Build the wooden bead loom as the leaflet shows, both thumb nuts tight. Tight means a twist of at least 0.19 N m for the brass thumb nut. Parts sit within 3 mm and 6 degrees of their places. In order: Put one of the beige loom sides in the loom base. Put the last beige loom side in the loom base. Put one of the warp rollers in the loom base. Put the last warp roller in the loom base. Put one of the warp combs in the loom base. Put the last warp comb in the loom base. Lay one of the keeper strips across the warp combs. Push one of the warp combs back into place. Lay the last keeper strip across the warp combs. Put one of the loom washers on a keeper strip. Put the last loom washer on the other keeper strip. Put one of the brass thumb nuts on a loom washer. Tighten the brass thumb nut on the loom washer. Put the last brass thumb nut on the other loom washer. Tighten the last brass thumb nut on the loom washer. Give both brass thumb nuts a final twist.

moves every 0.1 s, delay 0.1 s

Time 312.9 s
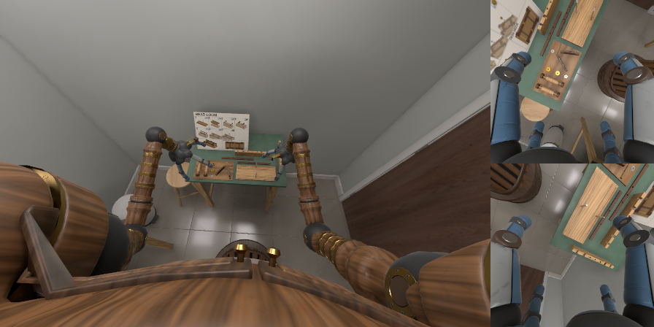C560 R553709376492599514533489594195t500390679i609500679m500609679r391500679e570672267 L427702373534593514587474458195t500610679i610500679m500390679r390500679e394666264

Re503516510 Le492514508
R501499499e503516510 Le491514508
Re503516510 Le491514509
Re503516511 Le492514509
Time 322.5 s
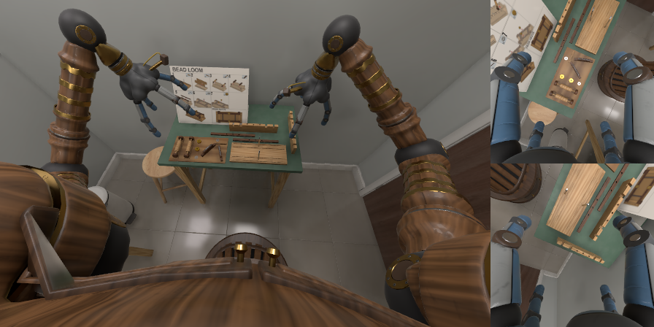C560 R553618376492599514533489594195t500390679i609500679m500609679r391500679e629603313 L426610373534593513587474458195t500610679i610500679m500390679r390500679e358616302

hold
hold
hold
hold
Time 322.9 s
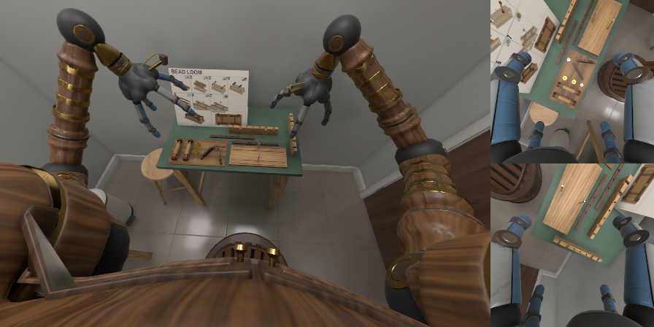C560 R553617376492599514533489594195t500390679i609500679m500609679r391500679e629603314 L426610373534593514587474458195t500610679i610500679m500390679r390500679e358616302

hold
hold
hold
hold
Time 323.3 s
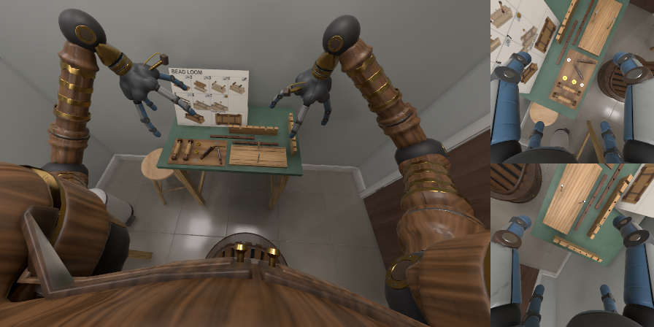C560 R553618376492599514533489594195t500390679i609500679m500609679r391500679e629603313 L427610373534593513587474458195t500610679i610500679m500390679r390500679e358616302

R509499495500501500500t500502500i498500500m500498500r502500500e510493495 L511499500t500498500i498500500m500502500r502500500e498490505
R519499492500502499500t500505500i495500500m500495500r505500500e523483487 L523499504500501502500t500492500i492500500m500508500r508500500e494479509
R532499488501503499500e536473477 L538498506502501505500t500488500i488500500m500512500r512500500e492461517
R541499484501504499500t500504500i496500500m500496500r504500500e545463466 L550498508503502507500t500490500i489500500m500511500r511500500e495449527
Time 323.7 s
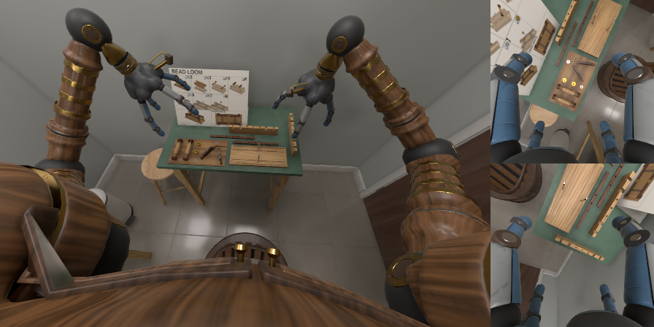C560 R558618374494599515534488593191t500394679i605500679m500605679r395500679e639596307 L433610375532594513587476457188t500604679i604500679m500396679r396500679e356607306

R549499480501507498500t500503500i496500500m500496500r504500500e550452457 L558499509505502510500t500492500i489500500m500511500r511500500e512454540
R554499478501508498500t500503500i496500500m500496500r504500500e548442450 L563499511507502511500t500495500i489500500m500511500r511500500e530465550
R556500477502509498500t500503500i496500500m500496500r504500500e540455447 L565500511509503511500t500495500i489500500m500511500r511500500e541473552
R555500477502510497500t500503500i496500500m500496500r504500500e529481450 L564500511509503509500t500494500i489500500m500511500r511500500e546477549
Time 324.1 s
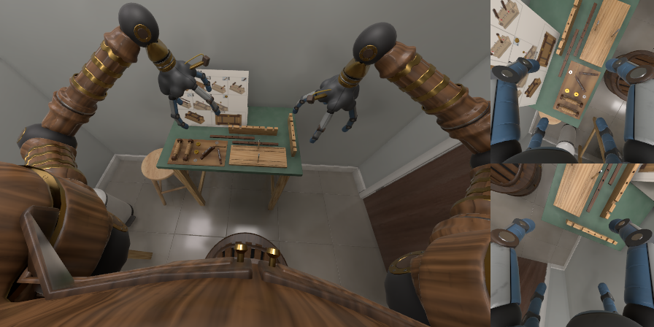C560 R580618367499598517544485589182t500399679i600500679m500600679r400500679e659574286 L458611380518596520588493453162t500593679i589500679m500411679r411500679e366589326

R554501477502510497500t500503500i496500500m500496500r504500500e522498454 L564501511508504506500t500493500i489500500m500511500r511500500e549482543
R553502478502511497500t500503500i496500500m500496500r504500500e518503454 L563502512507504503500t500492500i489500500m500511500r511500500e547483537
R553503478503511496500t500503500i496500500m500496500r503500500e516504454 L562504512506505501500t500491500i488500500m500512500r512500500e542474530
R553504478503510496500t500503500i496500500m500496500r504500500e513505454 L561505511504506499500t500491500i488500500m500512500r512500500e543479526
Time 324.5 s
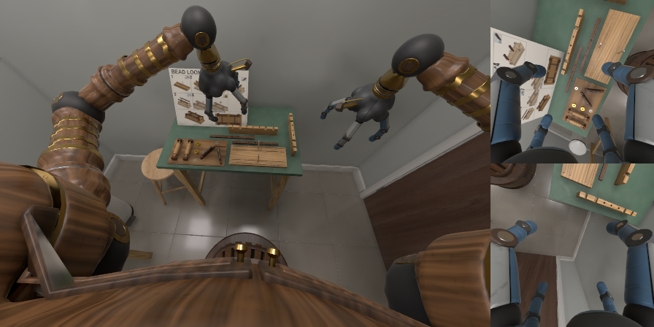C560 R604619357507598521557479580172t500403679i595500679m500595679r405500679e668575264 L486612386510595529585507448139t500584679i575500679m500425679r425500679e386578343

R552505477503510497500t500503500i496500500m500496500e510507453 L561506511503506498500t500491500i488500500m500512500r512500500e545494523
R551508478503509497500t500503500i496500500m500496500r504500500e507508455 L561509512502506497500t500491500i488500500m500512500r512500500e548503520
R547510481502508497500t500503500i496500500m500496500r504500500e504509459 L560511513501506497500t500491500i488500500m500512500r512500500e548505518
R540513483502506497500t500503500i496500500m500496500r504500500e502511465 L559514512500507498500t500489500i488500500m500512500r512500500e548506514
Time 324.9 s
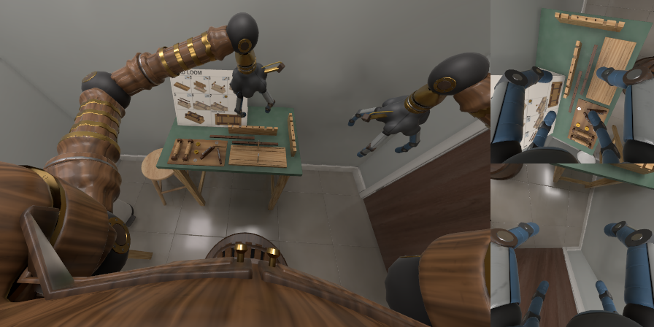C560 R628622348514596524566473570163t500407679i590500679m500590679r409500679e671578243 L513615392514594530581507441112t500572679i561500679m500439679r440500679e407576353

R530515487502504498500t500504500i496500500m500496500r504500500e500512473 L558517512499507498500t500488500i487500500m500513500r513500500e552507512
R520516490501503498500t500504500i496500500m500496500r504500500 L558520512498506499500t500488500i487500500m500513500r513500500e555506510
R510513494501502499500t500504500i496500500m500496500r504500500 L556526512495505501500t500487500i487500500m500513500r513500500e560507507
R503509497501502499500t500503500i496500500m500496500r504500500 L552531512493505503500t500487500i494500500m500506500r506500500e565507504
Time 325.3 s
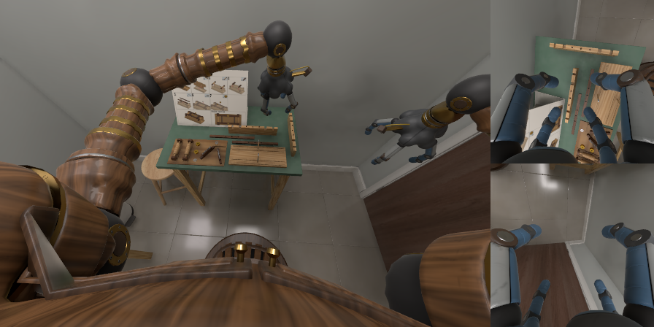C560 R640629343518595525570470565154t500412679i585500679m500586679r414500679e671583232 L539623398517595525575504434082t500556679i545500679m500455679r455500679e431578357

R500504499500501499500t500503500i496500500m500496500r504500500 L545535510491505505500t500487500i495500500m500505500r505500500e565507500
Rt500503500i496500500m500496500r504500500 L538537508491504507500t500494499i498500499m500502499r502500499e563507495
Rt500504500i496500500m500496500r504500500 L531541507491504507500t500494497i488500496m500512496r512500496e564512491
Rt500504500i496500500m500496500r504500500 L525548505492503507500t500497500i499500500m500501500r501500500e561519486
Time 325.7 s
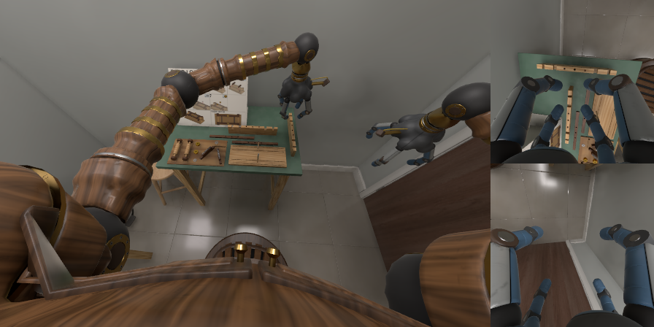C560 R641631343518595525570469564145t500416679i581500679m500581679r419500679e671584232 L558640402508599509570501428061t500543679i538500679m500462679r462500679e459581356

Rt500504500i496500500m500496500r504500500 L516548503495503506500t500496499i495500498m500505498r505500498e549518486
Rt500504500i495500500m500495500r504500500 L508541501498502504500t500489497i485500494m500515494r515500494e531515488
Rt500503500i495500500m500495500r505500500 L502531500499501501500t500499501i503500501m500497501r497500501e518513492
Rt500503500i495500500m500495500r505500500 L499522499500501500500t500500501i501500501m500499501r499500501
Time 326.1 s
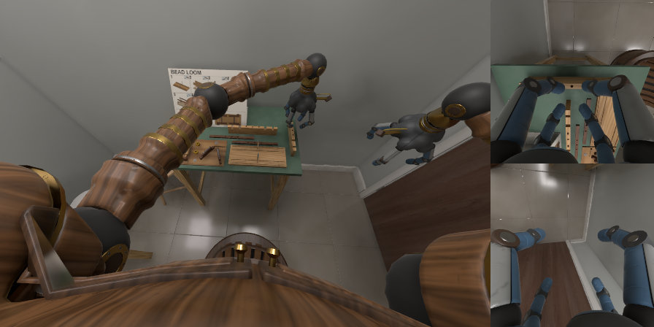C560 R640631343518595525570469564135t500421679i576500679m500576679r423500679e670584232 L564659403500600500567500426041t500534676i527500675m500474674r474500674e473588351

Rt500503500i495500500m500495500r505500500 L498513499t500504502i511500504m500489504r489500504
Rt500504500i495500500m500495500r505500500 L499508499
Rt500504500i495500500m500495500r505500500 L499503499
Rt500505500i495500500m500495500r505500500 L499501499
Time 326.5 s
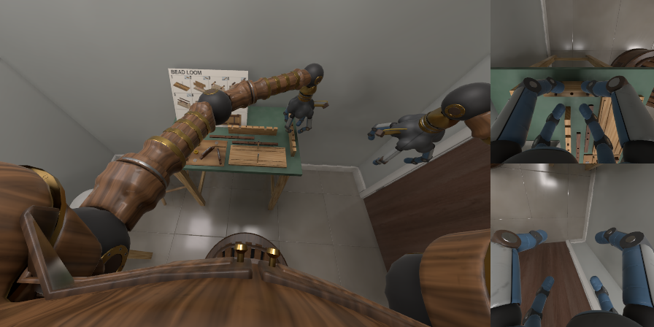C560 R640631343518595525570469564126t500425679i570500679m500571679r429500679e671584232 L564665403500600500566500425053t500538678i536500678m500464678r464500678e474590350

Rt500505500i495500500m500495500r505500500
Rt500505500i495500500m500495500r505500500
Rt500505500i495500500m500495500r505500500
Rt500505500i495500500m500495500r505500500
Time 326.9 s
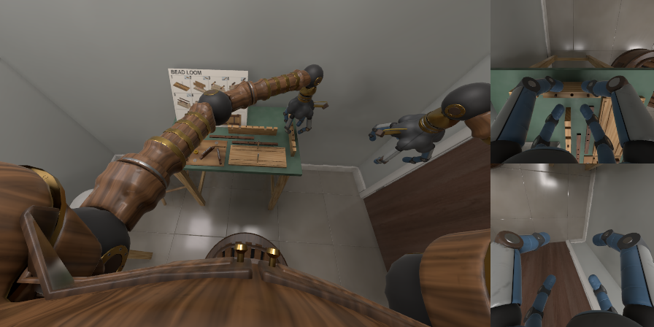C560 R640631343518595525570469564113t500432679i564500679m500564679r435500679e670584232 L564665404500600500566500425055t500538679i538500679m500463679r463500679e474590350

Rt500505500i495500500m500495500r505500500
Rt500505500i495500500m500495500r505500500
Rt500505500i495500500m500495500r505500500
Rt500505500i494500500m500494500r506500500
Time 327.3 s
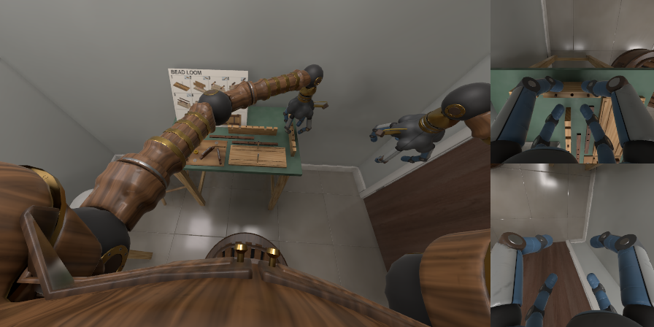C560 R640631343518595525570469564101t500438679i558500679m500558679r441500679e670584232 L564665404500600500567500425055t500538679i538500679m500463679r463500679e474590350

R498498499t500506500i494500500m500494500r506500500 L498499498
R498498498t500506500i494500500m500494500r506500500 L498498498
R498498498t500506500i494500500m500494500r506500500 L498498498
Rt500506500i494500500m500494500r506500500
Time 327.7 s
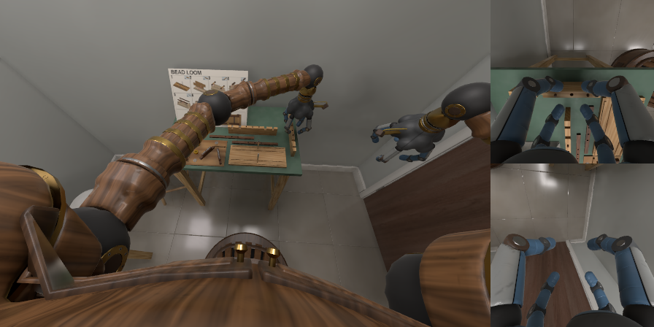C560 R640631343518595525570469564086t500445679i551500679m500551679r448500679e670584232 L564665403500600500567500425055t500538679i538500679m500463679r463500679e473590350

Rt500506500i494500500m500494500r506500500
Rt500506500i494500500m500494500r506500500
Rt500506500i494500500m500494500r506500500
Rt500506500i494500500m500494500r506500500
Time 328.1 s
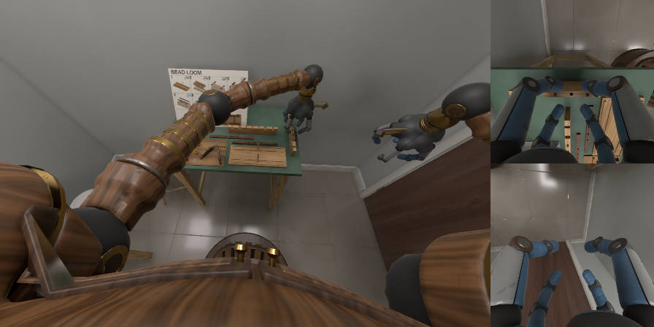C560 R640631343518595525570469564071t500453679i544500679m500544679r455500679e670584232 L564665403500600500567500425055t500538679i538500679m500463679r463500679e473590350

Rt500506500i494500500m500494500r506500500
Rt500506500i494500500m500494500r506500500
Rt500506500i494500500m500494500r506500500
Rt500506500i494500500m500494500r506500500
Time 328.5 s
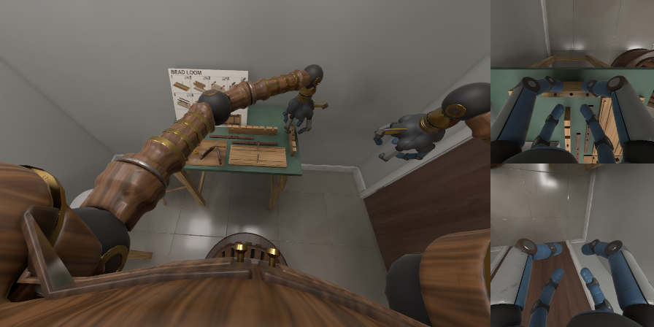C560 R640631343518595525570469564056t500461679i537500679m500537679r462500679e670584232 L564665403500600500567500425055t500538679i538500679m500463679r463500679e473590351

Rt500506500i494500500m500494500r506500500
Rt500506500i494500500m500494500r506500500
Rt500506500i494500500m500494500r506500500
Rt500506500i494500500m500494500r506500500
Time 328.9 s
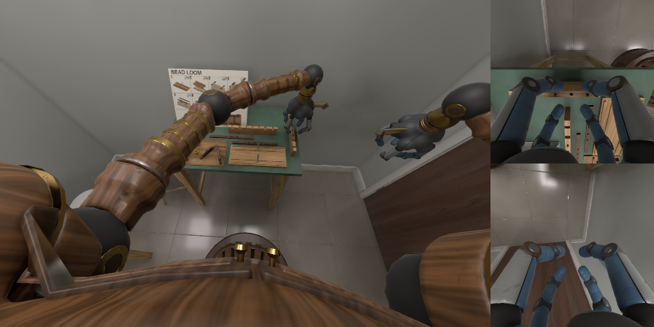C560 R640631343518595525570469564041t500469679i530500679m500530679r470500679e670584232 L564665403500600500567500425055t500538679i538500679m500463679r463500679e473590350

Rt500506499i494500499m500494499r506500499
Rt500506499i493500499m500493499r506500499
Rt500505500i494500500m500494500r506500500
Rt500504500i495500500m500495500r505500500 L497504500
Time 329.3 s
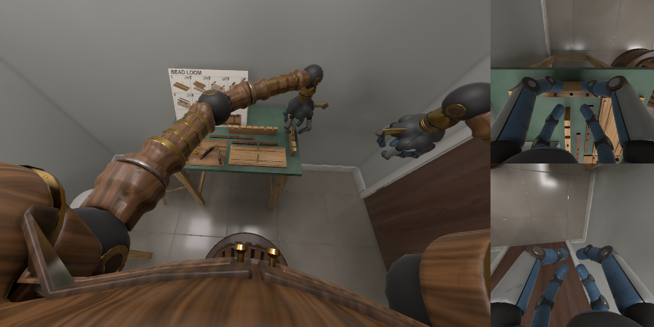C560 R640631343518595525570469564026t500477678i522500679m500522679r477500679e670584232 L564665403500600500567500425055t500538679i538500679m500463679r463500679e473590350

Rt500504500i495500500m500495500r505500500 L496511501
Rt500505500i494500500m500494500r506500500 L496518501
Rt500504500i494500500m500494500r506500500 L498521500500500500500
Rt500505500i495500499m500495499r506500499 L499518499
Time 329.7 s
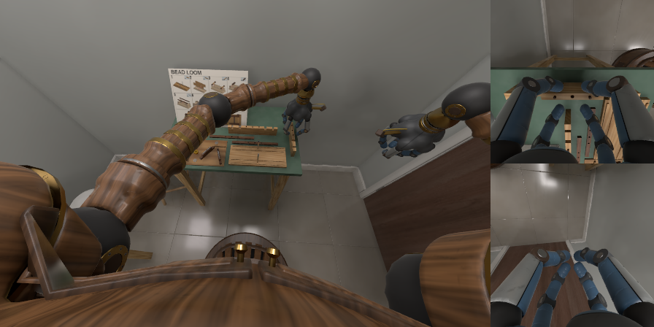C560 R640631343518595525570469564014t500482679i516500680m500516679r483500679e671584232 L563671404500600500567500425056t500538679i538500679m500463679r463500679e474594349

Rt500505500 L499512499
Rt500502499i495500498m500495498r504500498 L499506499
Rt500507496i486500493m500486493r513500493
Rt500503499i496500498m500496498r504500498 L499499498
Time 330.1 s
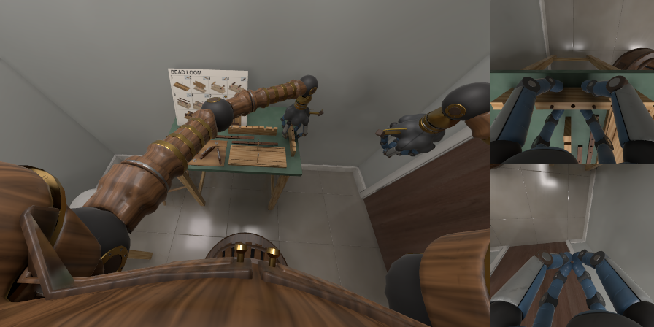C560 R640631343518595525570469564005t500487678i512500679m500512679r488500678e670584232 L563676404500600500567500425056t500538679i538500679m500463679r463500679e475596348

Rt500503499m500497498
Ri497501498
Rt500499500i500501500m500501500r499500500 Lt500495500i494500500m500506500r506500500
Rt500502499i496500498m500496498r503500498 Lt500489500i489500500m500511500r511500500
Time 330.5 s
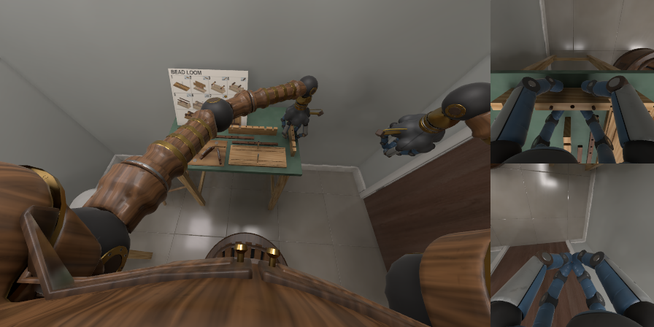C560 R640631343518595525570469564005t500487678i512500679m500512679r488500678e670584232 L563676404500600500567500425053t500537679i537500679m500464679r464500679e474596349

Rr504500498 Lt500489500i488500500m500512500r512500500
Lt500488500i488500500m500512500r512500500
Lt500499500i498500499m500502499r502500499
Lt500497498i494500497m500506497r506500497
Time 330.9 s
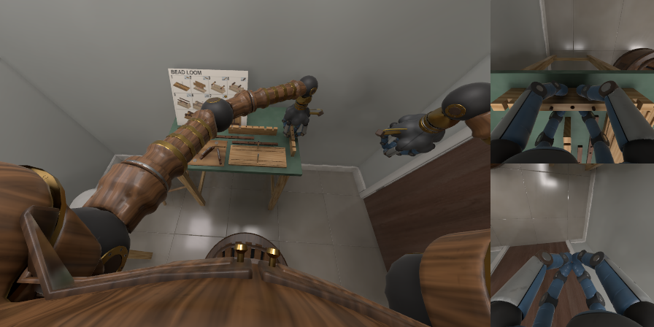C560 R640631343518595525570469564005t500487678i511500679m500512678r488500678e670584232 L563676404500600500567500425028t500524679i524500679m500476679r476500679e474596349

Lt500496497i493500496m500507496r507500496
Lt500496498
L498492499t500497499e505494501
L498483499500501500500i495498498r504502498e502490502
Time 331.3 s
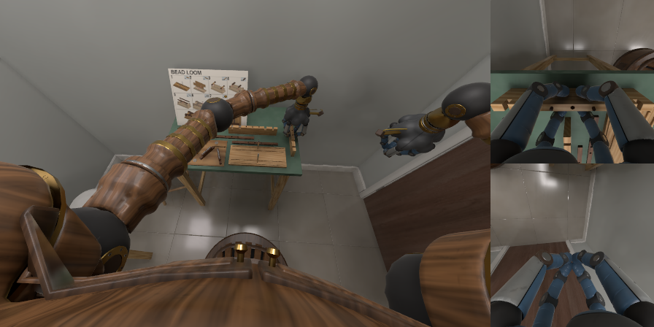C560 R640631343518595525570469564005t500487678i511500679m500512678r488500678e670584232 L563675404500600500567500425025t500523677i522501677m499479677r479499677e474595349

L497469498501507499500t500497499m502504498e494485506
L494457496501515497500
L489451495502522496500t500496498i495498497m502505497r505502497
L483455492503526496500t500495498i494498497m503506497r506502497
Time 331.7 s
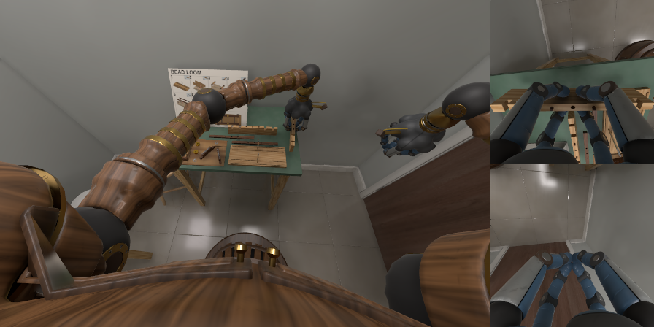C560 R640631343518595525570469564005t500487678i511500679m500512678r488500678e670584232 L561659403504600502550500413024t500523678i522501677m499479677r479499677e465589353

L478461489504528499500t500495497i492498496m503507496r507502496e469486509
L475468486504528503500t500495497i493497496m503507497r507503497e473483507
L473475484504528505500e476483506
L470481483504528506500
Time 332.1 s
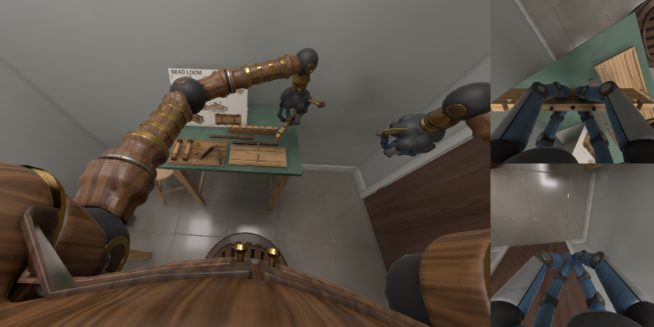C560 R640631343518595525570469564005t500487678i511500679m500512678r488500678e671584232 L551645397504600508509508401023t500522677i521501677m499479677r479499677e450582357

L468484483503528506500
L466489482503528506500
L464493482502528505500e465493500
L462495481499528504500e465495499
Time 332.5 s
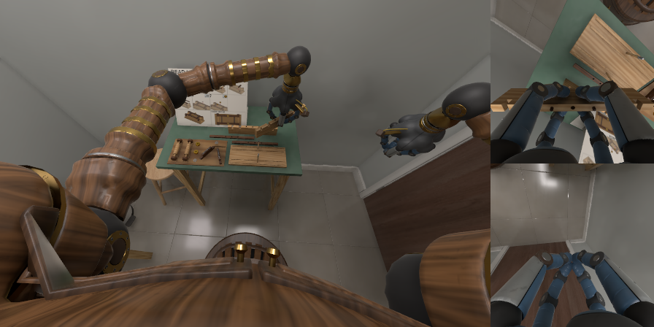C560 R640631343518595525570469564005t500487678i511500679m500512678r488500678e671584232 L537641390501599513466513407023t500522677i521501677m499479677r479499677e434579357

L461498481495527503500e465501497
L461503481491525503500i493496497r507504497e469504496
L465508483491522502500e473506495
L470514485493517502500
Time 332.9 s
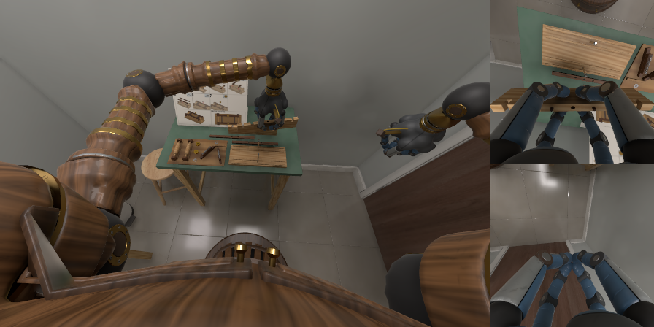C560 R641631343518595525570469564005t500487678i511500679m500512678r488500678e671584232 L521642382501600504433504425023t500522677i521501677m499479677r479499677e419579355

L480517489495511501500
L491515495497506501500m504507496r507505496
L497511498
L499507499
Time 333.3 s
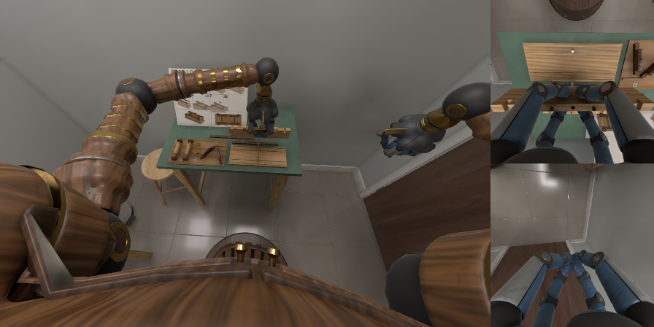C560 R641631343518595525570469564005t500487678i511500679m500512678r488500678e671584232 L516649379500600500426500433023t500523677i521501677m499479677r479500677e415584354

L499503499
R498498499 L499500499
L499499499
hold
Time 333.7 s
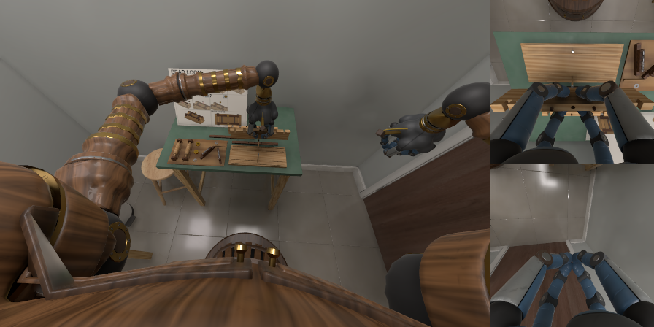C560 R641631343518595525570469564005t500487678i511500679m500512678r488500678e671584232 L516650379499600500426499433023t500523677i521501677m499479677r479500677e415585354

Li493495496m505506497r507505496
L499499499
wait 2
L499499499
L499501499
L499503499501501500500
L499504499
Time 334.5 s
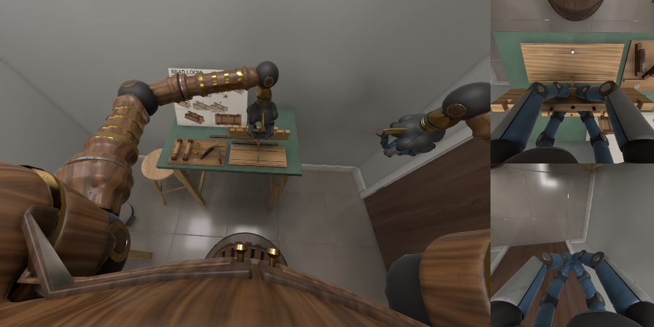C560 R641631343518595525570469564005t500487678i511500679m500512678r488500678e671584232 L516651379499600500425500434023t500523677i521501677m499479677r479500677e415585354

L499504499
L499503499i493494497r507506497
L499503499
L499504499
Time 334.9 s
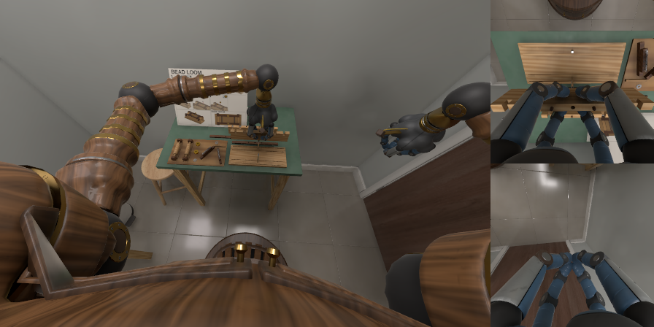C560 R641631343518595525570469564005t500487678i511500679m500512678r488500678e671584232 L516653379499600500425500434023t500523677i521501677m499479677r479500677e415586353

L499504499
L499503499
L499502499
L499501499
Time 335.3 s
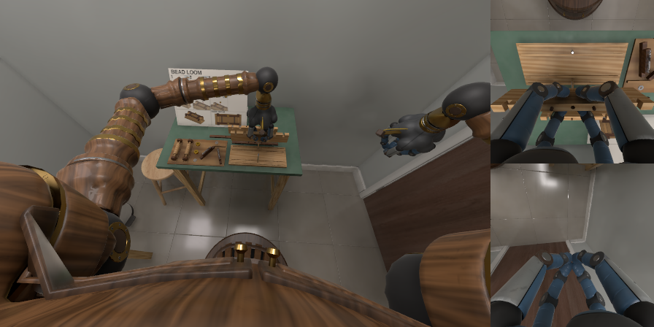C560 R641631343518595525570469564005t500487678i511500679m500512678r488500678e671584232 L516655379499600500425500434024t500523677i521501677m499479677r479500677e415588353

hold
hold
L498500500m506506497r507507496e502497501
L498507500500500501500
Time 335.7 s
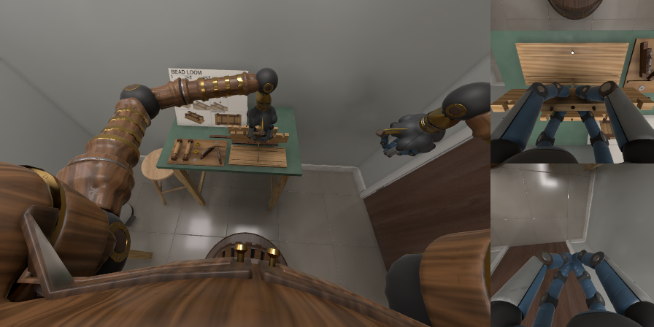C560 R641631343518595525570469564005t500487678i511500679m500512678r488500678e671584232 L516656379499600500425500434024t500523677i521501677m499479677r479500677e415588353

L499516500
L499524499
L498529499
L498523500
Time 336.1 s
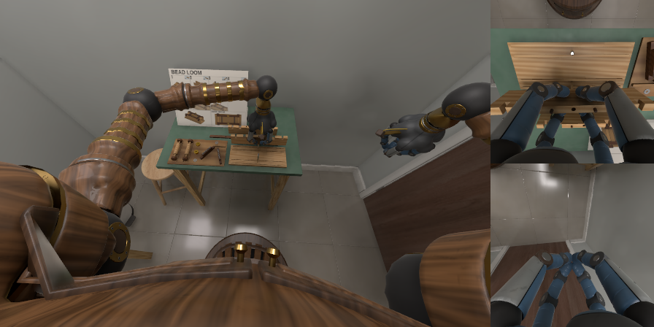C560 R640631343518595525570469564005t500487678i511500679m500512678r488500678e671584232 L516666380498600500425499434023t500523677i521501677m499479677r479500677e416592352

L498514499i492494496e502505499
L498507499
L499503499
L499502499
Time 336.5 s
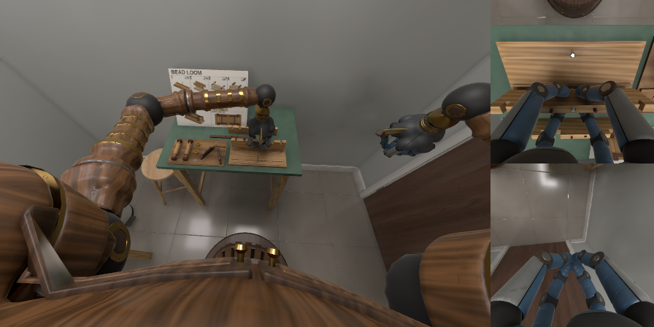C560 R640631343518595525570469564005t500487678i511500679m500512678r488500678e671584232 L516670380498600500425499434023t500523677i522501677m500479677r479500677e416594352

hold
hold
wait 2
L498500499
L498503499
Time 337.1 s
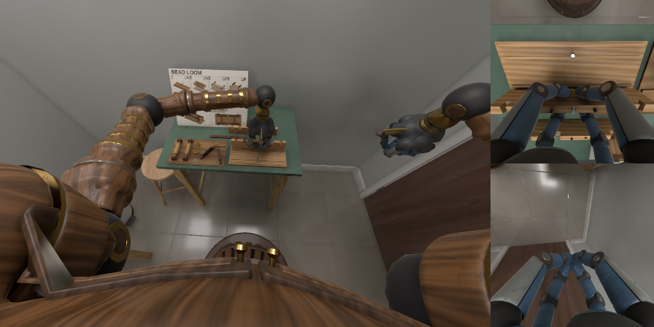C560 R640631343518595525570469564005t500487678i511500679m500512678r488500678e671584232 L516671380498600500425499434023t500523677i522501677m500479677r479500677e416595352

L499504499501500500500
L499504500
L499504500i491493495m507506497r506506497
L499505499
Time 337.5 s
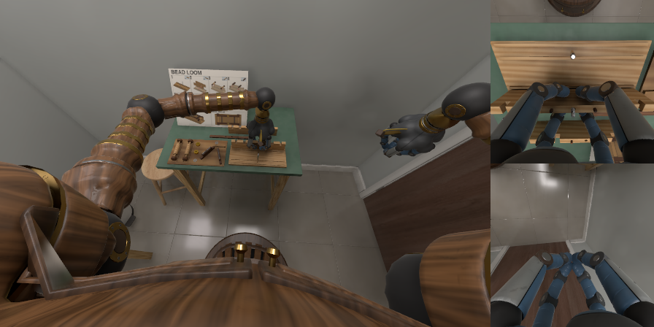C560 R640631343518595525570469564005t500487678i511500679m500512678r488500678e671584232 L516673380498600501425499434023t500523677i521501677m500479677r479500677e416596351

L498504499
L499502500
hold
L499499499
hold
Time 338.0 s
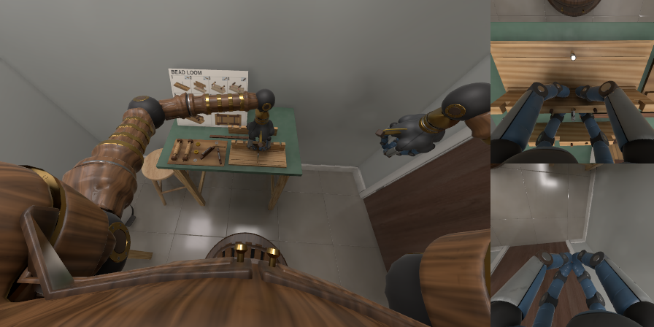C560 R641631343518595525570469564005t500487678i511500679m500512678r488500678e671584233 L516674380498600501425499434023t500522677i521501677m500479677r479500677e416597352

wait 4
L499500500t500496498i493496496m504506497r505504497
Lt500498500i497497499m502502499r502502499
Lt500501500i501500500m500499500r499500500
Lr499500500
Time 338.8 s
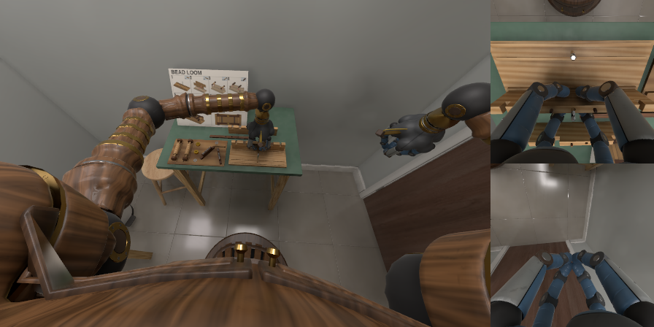C560 R641631343518595525570469564005t500487678i511500679m500512678r488500678e671584233 L516674380498600501425499434025t500524677i522502677m499478677r478499677e416597351

L498499500t500502500i502499500m501498500r498501500
L498497499t500502500i502499500m501497500r498501500
L499490499t500505500i505499500m501494500r494501500
L500480499t500508500i510499500m500492501r492500501
L499466500t500506501i508499501m500492502r492500502
